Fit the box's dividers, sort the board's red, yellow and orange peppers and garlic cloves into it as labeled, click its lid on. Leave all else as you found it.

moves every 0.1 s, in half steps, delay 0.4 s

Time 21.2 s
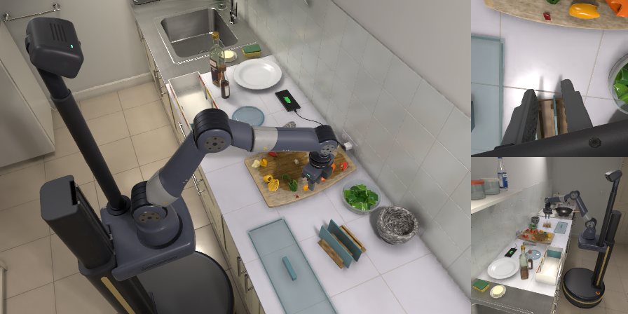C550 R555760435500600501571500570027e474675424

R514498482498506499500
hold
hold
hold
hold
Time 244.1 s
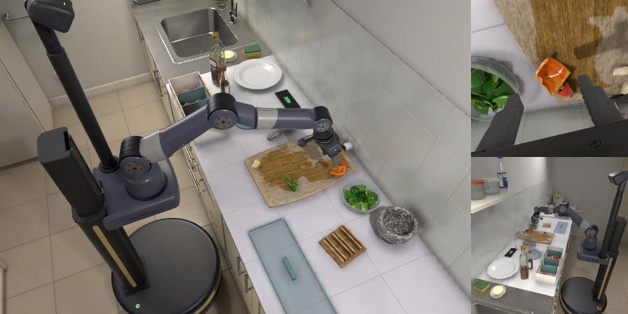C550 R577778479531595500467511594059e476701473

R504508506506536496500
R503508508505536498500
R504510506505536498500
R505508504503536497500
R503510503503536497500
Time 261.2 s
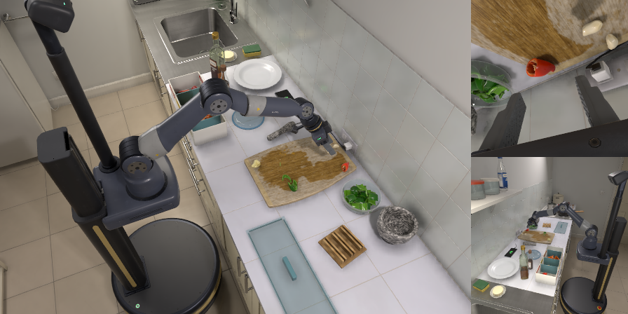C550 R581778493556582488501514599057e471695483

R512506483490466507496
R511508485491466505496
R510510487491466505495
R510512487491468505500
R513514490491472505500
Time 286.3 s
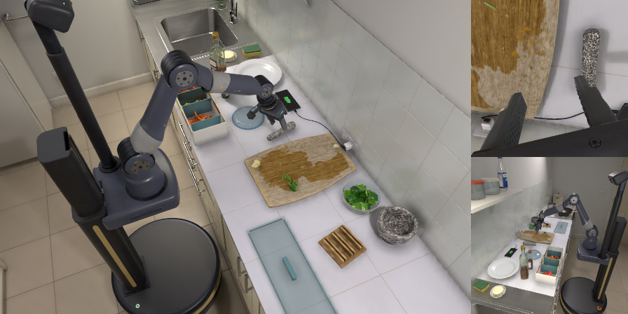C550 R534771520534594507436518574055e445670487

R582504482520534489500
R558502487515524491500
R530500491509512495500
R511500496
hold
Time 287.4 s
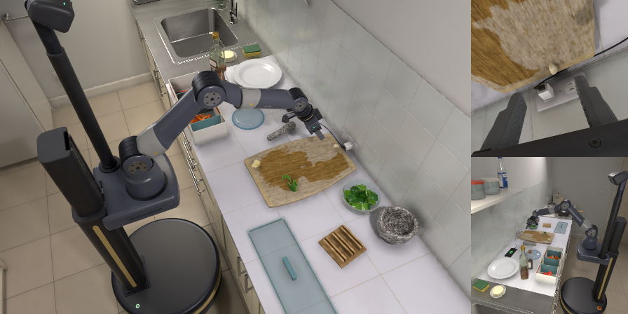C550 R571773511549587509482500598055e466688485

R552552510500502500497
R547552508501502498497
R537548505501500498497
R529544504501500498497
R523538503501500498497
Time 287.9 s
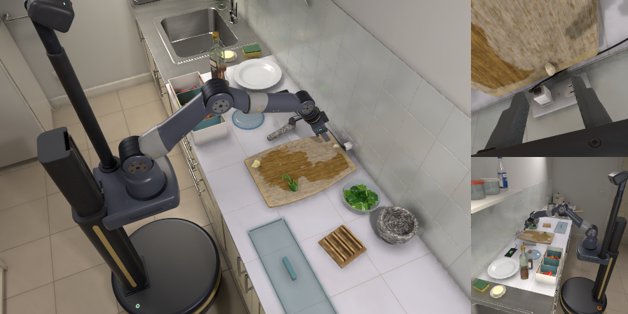C550 R579781514549587509483500598049e473700487

R518530504498500499497
R514526502498500499497
R513522501500500500497
R507512499501500498497
R500502500501500498497
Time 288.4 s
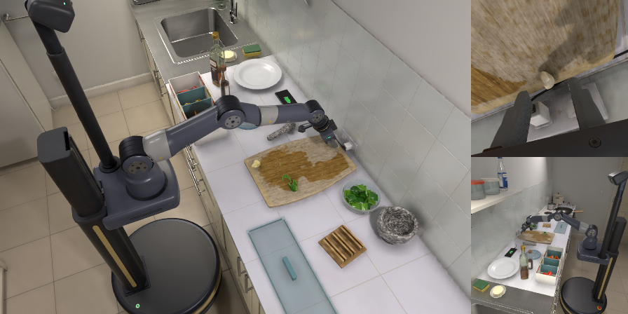C550 R589794515549587509483500599041e481719489

R498498499500500500497
R498498499500500500497
R498500499500500500497
R498496499500500500497
R496498498500500500497
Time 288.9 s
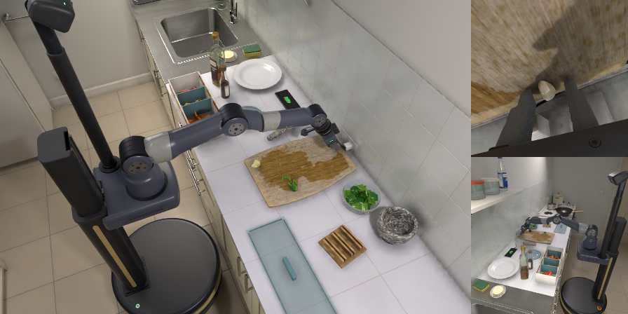C550 R592799516550586508483500599034e483727489

R498498499500500500497
R498498499500500500497
R498498499500500500497
R498498499501500498497
R498498499501500498497
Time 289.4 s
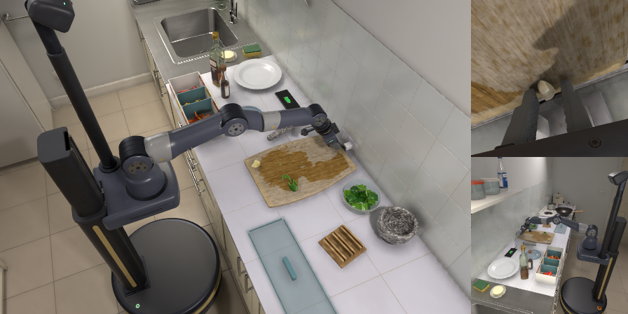C550 R592799516549587508483500599026e483728490

R497498497500500500497
R499498497500500500497
R498498499500500500497
R498498499500500500497
R498498499500500500497
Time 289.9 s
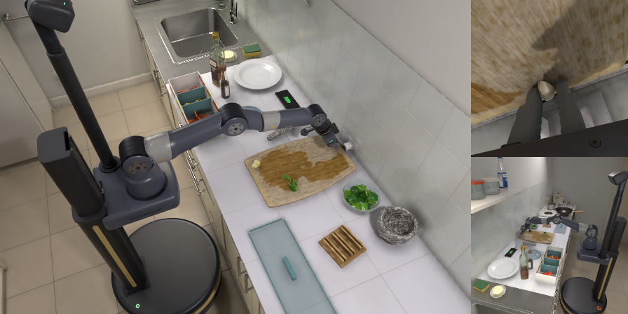C550 R592799516550586508483500599017e483727489

hold
R496498498500500500497
R496496498
R495484498
R490472498
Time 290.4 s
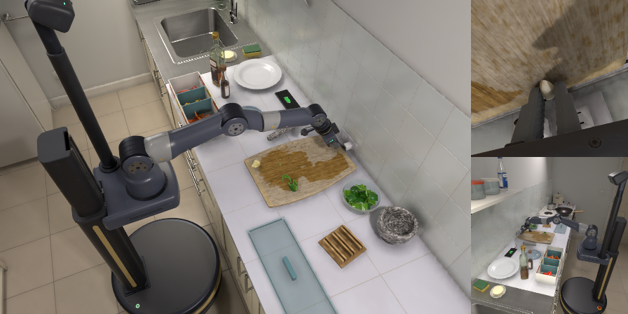C550 R592799516550586508483500599014e483727490

R482460496
R472454494
R464444493
R458438492
R458436492
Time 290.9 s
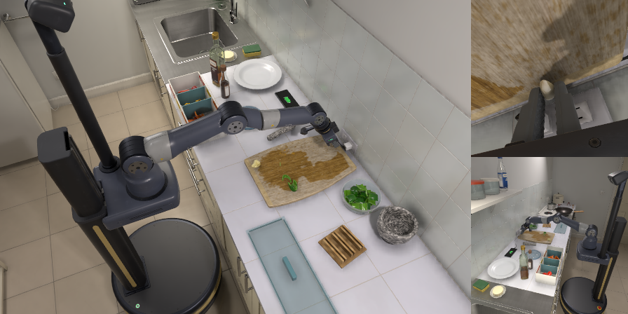C550 R591796516550587508483500599014e482724489

R461440494
R470452493
R478466495
R488482497
hold
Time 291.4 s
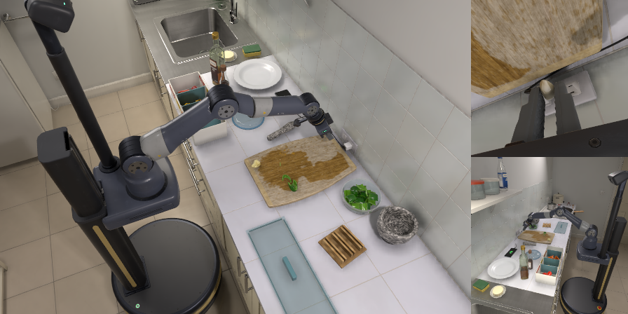C550 R582782514550586508483500599014e475703488

hold
hold
R478498501497494503500
R452498505492484503500
R420494513487474505500
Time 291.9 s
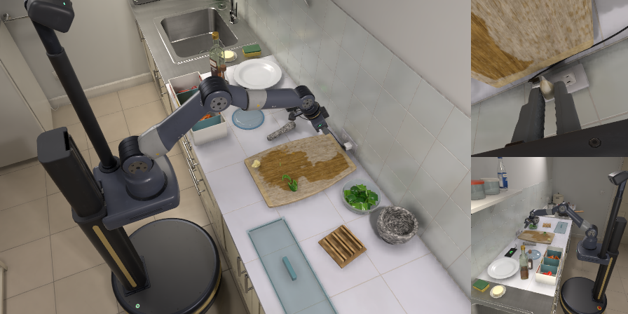C550 R578774514550587508483500599014e471695487

R397494516481466509500
R379494521478460510500
R368494520478458510500
R364492521477456512500
R364494521476454514500
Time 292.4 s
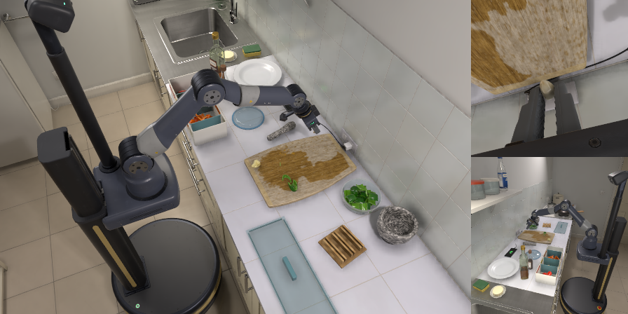C550 R565774516546589508469507595014e465688487

R365496523479454513500
R363494522481452513500
R362494520483452514500
R362494520485452513500
R364494521485452513500
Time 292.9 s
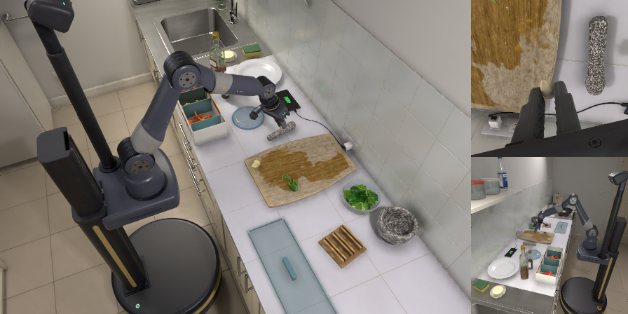C550 R527772523533594505430520569014e443669488

R366494521487452514500
R365496523489450515500
R366498521489450515500
R368500522491448516500
R373502520491446516500
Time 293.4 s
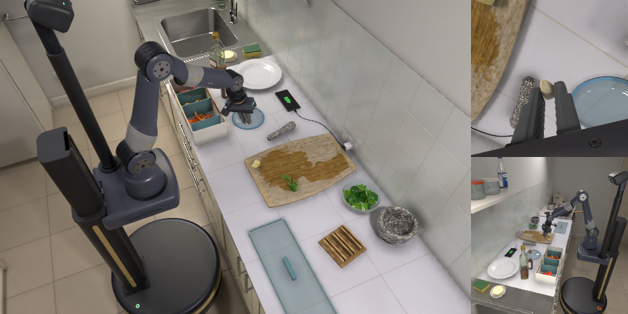C550 R494770528521598503407519532014e428661487

R380510519493448516500
R389520519495452515500
R422542513497466512500
R453566508499480508500
R479584502
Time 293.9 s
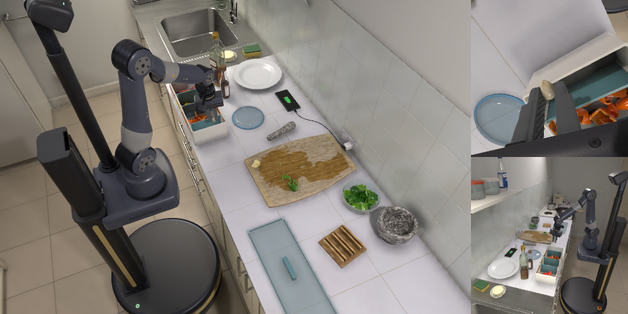C550 R459770534508600501402508484014e413657484

R496588498
R502582496
R502570496
R502552496
R502540496
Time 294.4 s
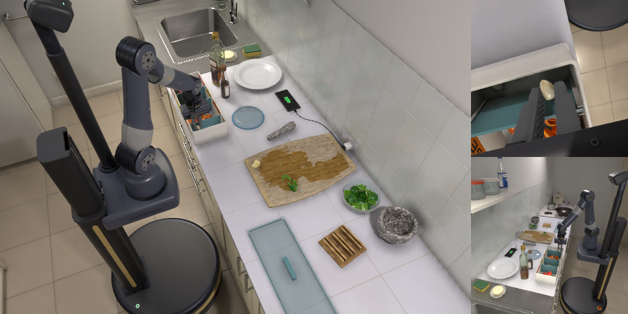C550 R444787536500600499407500463014e414659492

R501522498
hold
hold
hold
R499502502502500501511
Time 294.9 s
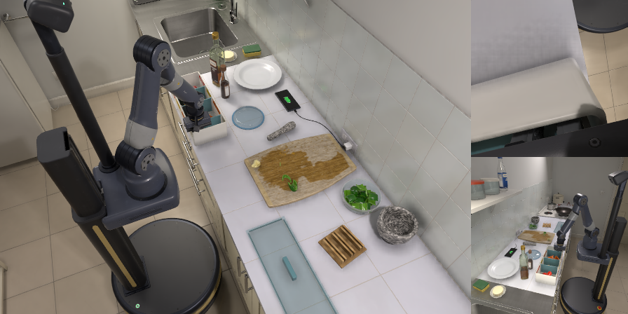C550 R444802535500600500407500463014e423666505

R500496500
R499478497
R499456497
R499436497
R501420498
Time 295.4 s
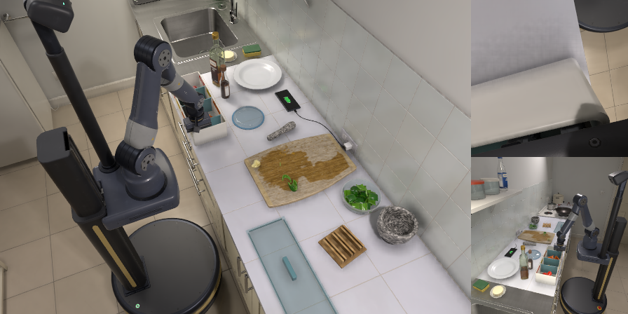C550 R444802536500600500407500463025e423667505

R502404495
R506398485500500500525
R519418456
R536442428
R552464403498500499500
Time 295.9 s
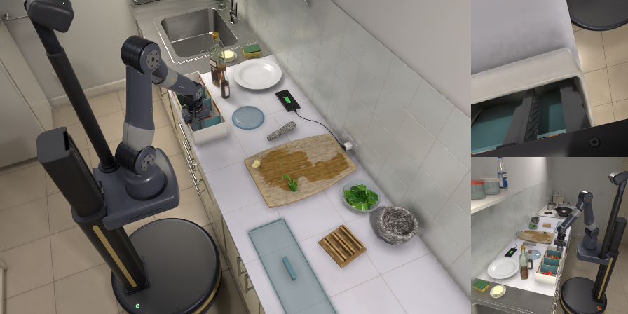C550 R444787536500600500407500463025e417661495

R560478389
R563488383
R564492380
R563496377
R564498380
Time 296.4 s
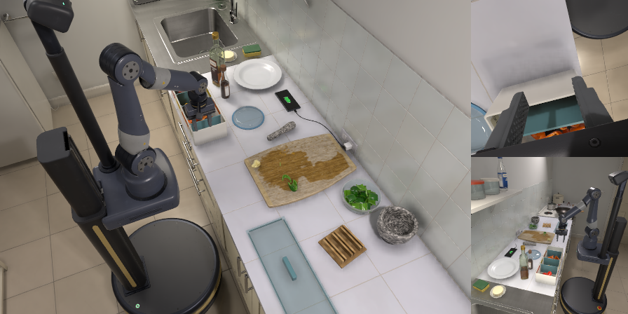C550 R455769516500600501407500463050e406654473

R564500380
R565502378
R565502378
R563502382
R563502382
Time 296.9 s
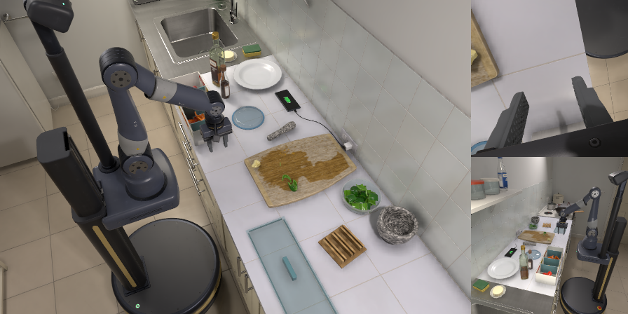C550 R470767487500600501407500463050e407654469

R565502378496500500500
R565502378
R563502382
R563502382
R564502380
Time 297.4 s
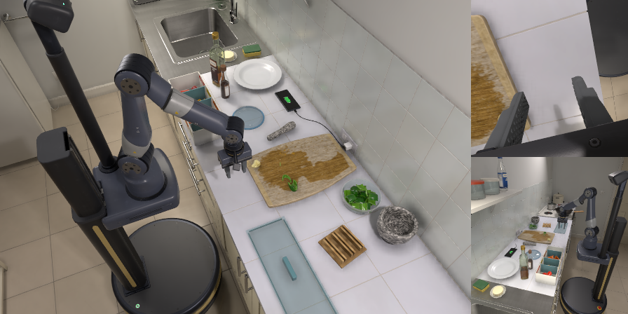C550 R487768456500600501407500463050e419656464

R563502382
R563504382
R563504382
R563504382
R563506383
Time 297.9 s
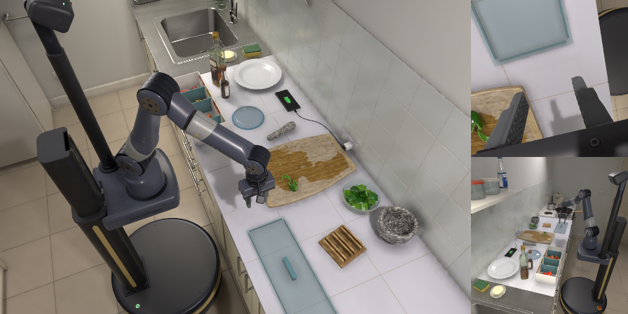C550 R505768423499600501407500463050e435663451

R562508385
R559508393
R552508403
R538508429
R526506452
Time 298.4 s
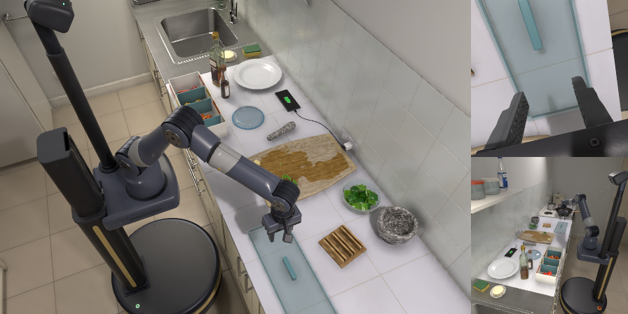C550 R522769392499600501407500463050e451678434

R512502477
R503500493
hold
hold
hold
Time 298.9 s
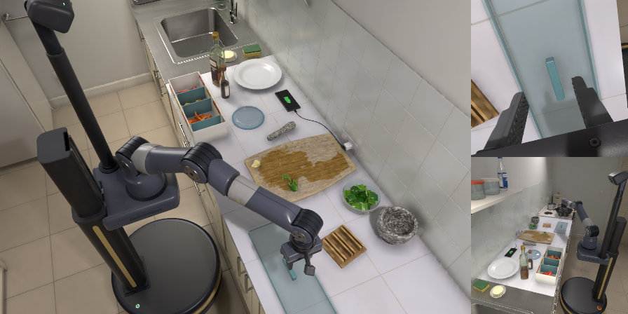C550 R533771372500600501407500463050e463701420

hold
hold
R498498504
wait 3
R494516508500502500486
R490536517
R486558531
